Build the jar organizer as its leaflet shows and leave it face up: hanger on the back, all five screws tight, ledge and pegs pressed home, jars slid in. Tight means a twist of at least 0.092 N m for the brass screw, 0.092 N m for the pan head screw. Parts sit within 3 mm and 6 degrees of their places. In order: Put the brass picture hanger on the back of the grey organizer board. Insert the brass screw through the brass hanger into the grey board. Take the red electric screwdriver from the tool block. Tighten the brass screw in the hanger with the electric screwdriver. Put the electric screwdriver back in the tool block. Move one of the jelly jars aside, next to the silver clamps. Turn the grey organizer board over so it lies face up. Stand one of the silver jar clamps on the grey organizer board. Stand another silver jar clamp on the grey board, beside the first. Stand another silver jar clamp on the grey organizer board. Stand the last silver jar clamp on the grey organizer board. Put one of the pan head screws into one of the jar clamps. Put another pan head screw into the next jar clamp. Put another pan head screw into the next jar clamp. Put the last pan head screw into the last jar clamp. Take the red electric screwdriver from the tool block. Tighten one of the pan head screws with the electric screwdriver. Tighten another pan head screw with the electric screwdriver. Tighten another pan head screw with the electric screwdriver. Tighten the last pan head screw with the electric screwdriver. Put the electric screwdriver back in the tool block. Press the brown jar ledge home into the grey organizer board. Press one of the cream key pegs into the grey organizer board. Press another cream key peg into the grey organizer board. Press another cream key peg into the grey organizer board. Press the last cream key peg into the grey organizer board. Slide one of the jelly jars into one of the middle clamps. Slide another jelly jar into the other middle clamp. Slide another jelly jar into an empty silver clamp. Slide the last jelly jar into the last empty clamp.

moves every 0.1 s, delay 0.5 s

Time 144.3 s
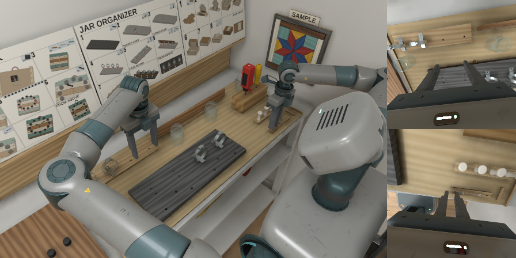C543 R586711480498600498572503569021e671643462 L454692427501600500571500571077e430631346

L472503495e499500498
L486501497
hold
L499498499
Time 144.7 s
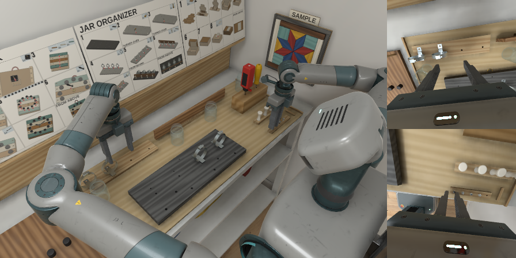C543 R586710480498600498572503569021e671643462 L431695423501600500571500571077e426635339

hold
hold
L500509499
L500518499501501500500
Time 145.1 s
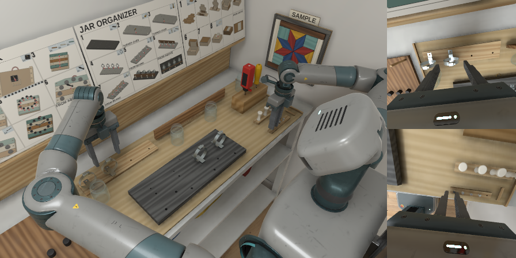C543 R586711480498600498572503569021e671644462 L422696422500600500571500571077e425635337

L500528498
L499530498
L500529498
L500523499
L500514499
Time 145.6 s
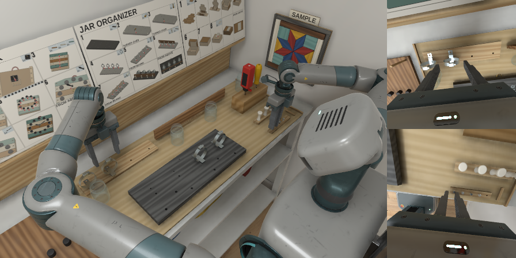C543 R586710480498600498572503569021e671644462 L422698422500600500571500571077e425635337

L500506499
hold
hold
L500499499500500500460
